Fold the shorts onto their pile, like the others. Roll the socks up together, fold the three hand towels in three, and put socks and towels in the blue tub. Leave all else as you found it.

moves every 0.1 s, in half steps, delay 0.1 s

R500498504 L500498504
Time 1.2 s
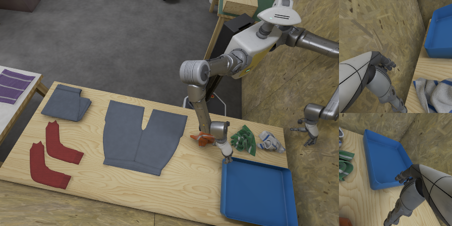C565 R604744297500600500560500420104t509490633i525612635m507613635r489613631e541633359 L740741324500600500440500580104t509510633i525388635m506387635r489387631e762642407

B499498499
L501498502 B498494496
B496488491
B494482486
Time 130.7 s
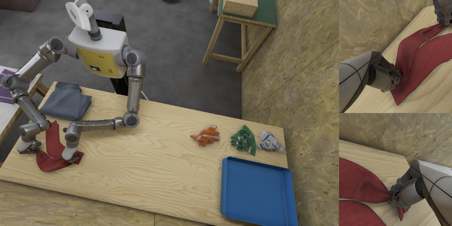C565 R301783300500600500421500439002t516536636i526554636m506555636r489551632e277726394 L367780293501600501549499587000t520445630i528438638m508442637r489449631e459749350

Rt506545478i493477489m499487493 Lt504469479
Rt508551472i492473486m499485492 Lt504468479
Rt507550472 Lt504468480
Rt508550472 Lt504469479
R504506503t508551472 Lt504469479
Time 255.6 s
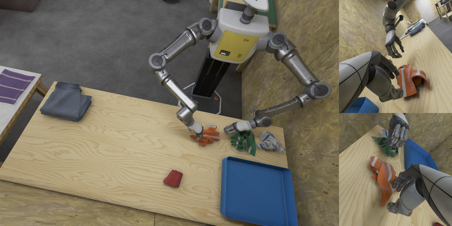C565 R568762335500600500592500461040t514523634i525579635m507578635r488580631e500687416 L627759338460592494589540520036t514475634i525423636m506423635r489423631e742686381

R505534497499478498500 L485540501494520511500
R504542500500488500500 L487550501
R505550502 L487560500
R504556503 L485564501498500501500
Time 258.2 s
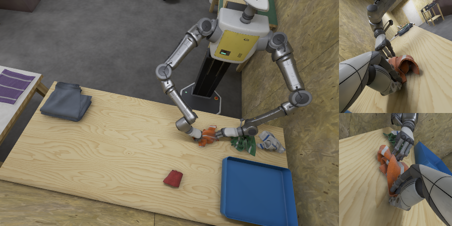C565 R573783333505600499596495474010t516538634i525564636m507564635r488561632e510703411 L618783337464593497593536508000t517457634i526446635m506442635r489441632e723699374

Rt501504500i500494500m500496501r500494500e506502495 L496504502500500496500t501497500m500506499r500506500
R500510504500500500500t501504500i500494500m500496501r500494500 Lt501496500m500505500r500505499
Rt501505500i500494500m500496501r500494500 Lm500504500
R497510504t501506499i500500499m500501500 Lt501495500
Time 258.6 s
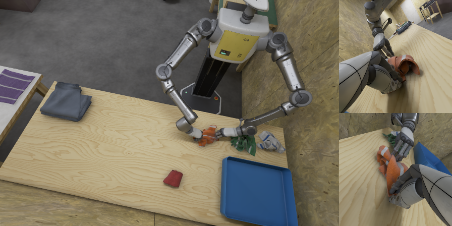C565 R574783333506600498596494474004t517540635i525559636m507560635r488555632e510703411 L617783337466594497594534508000t517456635i526446636m506447635r489447632e722698373

Rt501508499 Li499501500m500501499
Rt501513496i498492497m500496499 Lt502480492i496511495m499507496
Rt503528488i496481494m499491497 Lt505465481i493521490m499512493
Rt506541476i494473488m499486494 Lt506456472i492528485m499515491
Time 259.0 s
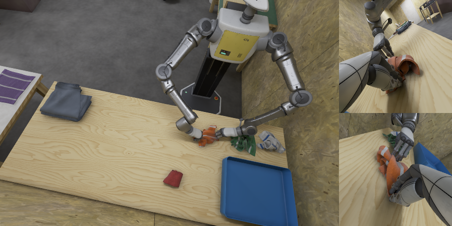C565 R574783333506600498596493474001t517543635i525559636m507561635r488551632e510703411 L617783337466594497594534508000t518453635i526445636m506448636r489448631e722698373

Rt506541474i494475486m499486493 Lt506459474m500513493
Rt505539475 Lt505463476m500507496
Rt505538476i494476487 Lt505464476
R496506506t505538476 L501496502t505464476
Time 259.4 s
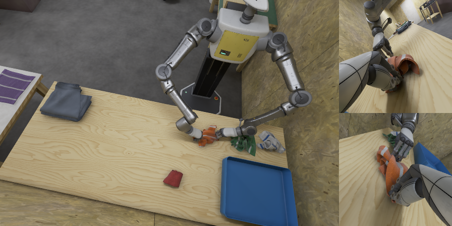C565 R574783332506600498596493474000t518548633i526554635m507560635r488551632e510703411 L617784337466594497594534508000t519447632i527443637m505460629r489449631e722698373

R497496508501502497500t505538476 L501486502t505464476
R496480511500504496500t505538476 L502470499t505464476
R493460514499504494500t505538476 L504452498t505464476
R495442518498504492500t505538476 L505440502t505464476
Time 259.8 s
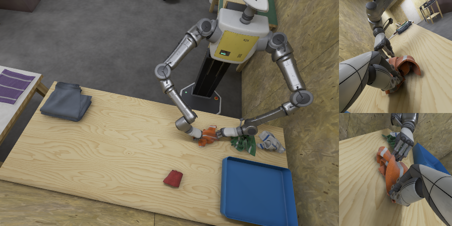C565 R573782333508600498596492473000t518549633i525555636m507560635r488551632e509702412 L618781336466594497594534508000t519447632i527443637m505460629r489449631e723696373

R495436518498506490500t505538476e471472518 L507436501501498502500t505464476
R495436518498506490500t505538476 L506436499t505464476
R494438516498504490500t505538476 L507438497500500500500t505464476
R496442515498504492500t505538476 L505440497t499507502i498504498m501485506r500496500
